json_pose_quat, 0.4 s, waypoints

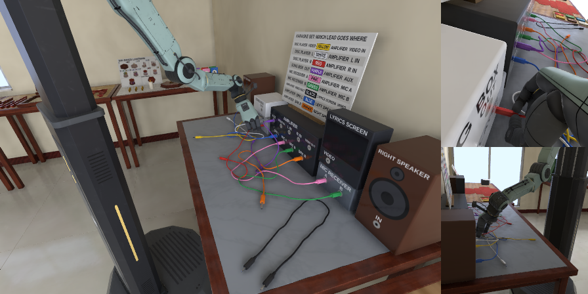R 637 -105 823, 37 -10 -92, -58 -80 -15, 0, tips 21 44 128, 25 66 130, 8 52 82, -13 49 74. Base. Camera -220 -746 1310, 59 65 -49, 71 -70 -6
{"arm": {"position": [0.637, -0.105, 0.823], "rotation": [0.015, -0.928, 0.316, -0.196], "gripper": 0.000, "thumb": [0.021, 0.044, 0.128], "index": [0.025, 0.066, 0.130], "middle": [0.008, 0.052, 0.082], "ring": [-0.013, 0.049, 0.074]}, "base": [0.000, 0.000, 0.000]}

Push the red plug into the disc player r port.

{"arm": {"position": [0.637, -0.105, 0.824], "rotation": [0.016, -0.928, 0.316, -0.196], "gripper": 0.005, "thumb": [0.022, 0.039, 0.129], "index": [0.023, 0.074, 0.130], "middle": [0.008, 0.052, 0.089], "ring": [-0.013, 0.049, 0.079]}}
